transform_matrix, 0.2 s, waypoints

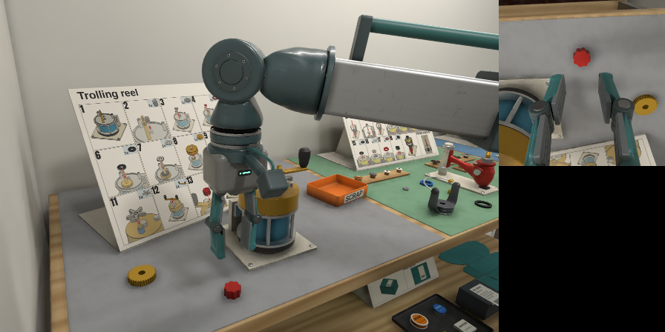R 656 -463 88, 0 0 -100, 100 0 0, 34. Base. Camera 846 -104 336, -48 -82 -32, -87 50 3
matrix: 0.003 1.000 0.002 0.656 1.000 -0.003 -0.001 -0.463 -0.001 0.002 -1.000 0.088; gripper: 0.034
base: 0.000 0.000 0.000

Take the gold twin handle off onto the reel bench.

matrix: -0.032 0.999 0.002 0.653 0.999 0.032 -0.001 -0.464 -0.001 0.002 -1.000 0.142
